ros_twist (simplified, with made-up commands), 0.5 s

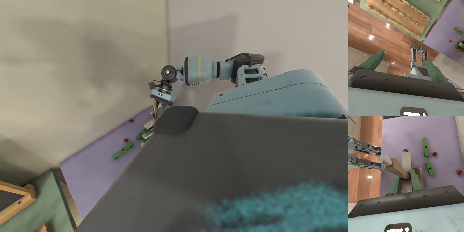R 383 -401 213, 7 61 -79, 99 -11 0, 24. L 372 344 609, 0 0 -100, 0 -100 0, 110. Base. Head -63 45. Camera 115 -72 623, 32 -63 -71, -89 -46 0

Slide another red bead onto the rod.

right_twist: {linear: {x: 0.000, y: 0.000, z: -0.005}, angular: {x: 0.00, y: 0.00, z: 0.00}}
right_gripper: {position: 0.038}
left_twist: {linear: {x: 0.000, y: 0.000, z: 0.000}, angular: {x: 0.00, y: 0.00, z: 0.00}}
left_gripper: {position: 0.110}
cmd_vel: {linear: {x: 0.000, y: 0.000}, angular: {z: 0.000}}
head: {pan: 0.00, tilt: 0.00}
